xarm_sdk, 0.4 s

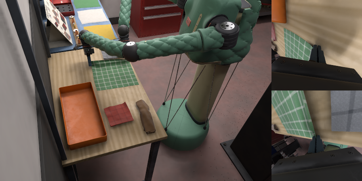R 528 -199 871, 0 58 -81, 0 -81 -58, 2. L 815 -197 871, 0 58 -82, 0 -82 -58, 2. Base. Camera 967 1176 2011, -25 -65 -72, -95 31 5
right.set_servo_cartesian([527.7, -198.6, 871.3, -144.6, 0.1, -0.1])
right.set_gripper_position(15)
left.set_servo_cartesian([814.9, -197.0, 871.0, -144.9, 0.0, 0.1])
left.set_gripper_position(15)
base.move(0.0, 0.0, 0.0)

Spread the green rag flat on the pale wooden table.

right.set_servo_cartesian([526.8, -198.5, 871.7, -144.6, 0.1, 0.0])
right.set_gripper_position(100)
left.set_servo_cartesian([815.1, -197.2, 870.3, -144.8, 0.0, 0.1])
left.set_gripper_position(100)
